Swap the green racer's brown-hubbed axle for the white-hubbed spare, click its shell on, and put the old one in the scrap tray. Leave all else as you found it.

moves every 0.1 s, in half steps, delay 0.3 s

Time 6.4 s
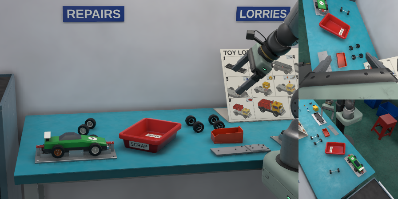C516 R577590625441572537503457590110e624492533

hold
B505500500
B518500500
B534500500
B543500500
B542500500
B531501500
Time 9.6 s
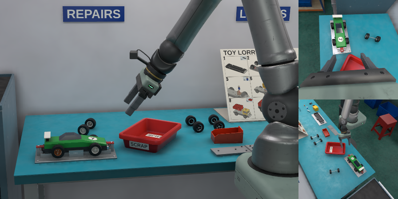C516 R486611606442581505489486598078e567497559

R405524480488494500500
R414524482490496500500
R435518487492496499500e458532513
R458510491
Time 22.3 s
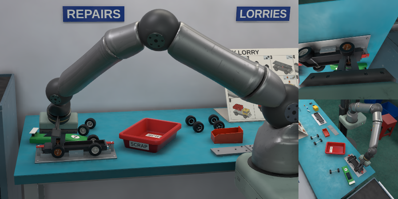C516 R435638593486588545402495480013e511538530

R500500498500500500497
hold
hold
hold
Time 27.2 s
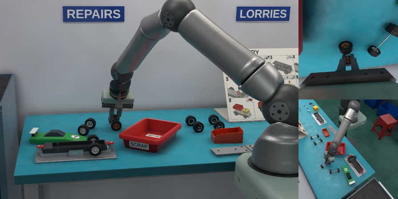C516 R474638664485588544402493480014e526532579

R479496483477510522500
R474498478477510522500
R472498478477510522500
R470498477475510522500
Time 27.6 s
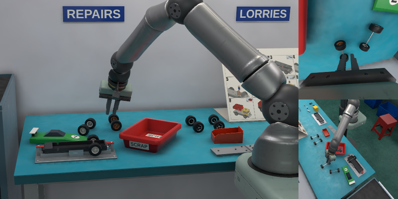C516 R470631660478590537403482486014e531527580

R472498478475512522500
R472500478477512522500
R472500476479510522500
R476500480481508519500
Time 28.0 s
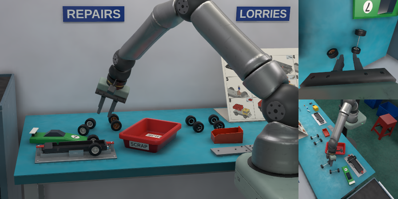C516 R465630655467591526406467497029e537527587

R483498487486506515500
R488498492490504510500
hold
hold
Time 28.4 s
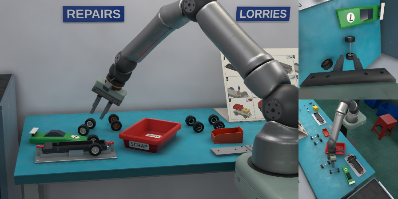C516 R458630650453587513414451513029e542527593

hold
R494510501500500500497e499508508
R488520502
R480532503500500500497
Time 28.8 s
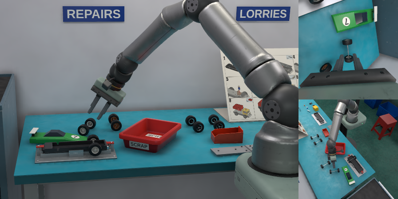C516 R457630649449585510416448516029e543528595

R476538502
R478538504500500500497
R482530503
R486522502500500500497
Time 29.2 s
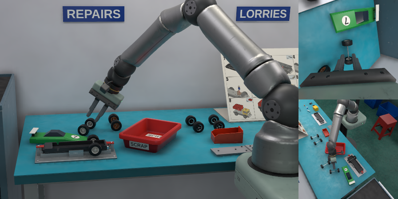C516 R455633649449585510416448516023e542531597

R488516502
hold
R498502500
R500500500500500500497
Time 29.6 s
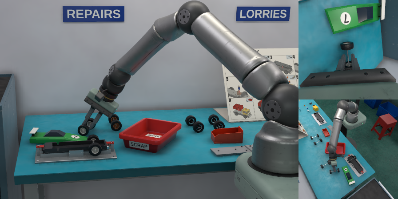C516 R450641650449586510416448516017e538537599

R500500500
R500500500500500500497
hold
R500500500500500500497
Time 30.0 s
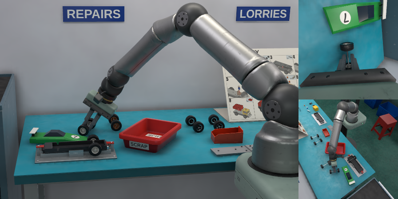C516 R450642650449586510416448516014e537539599

hold
R500500500500500500497
hold
R500496500
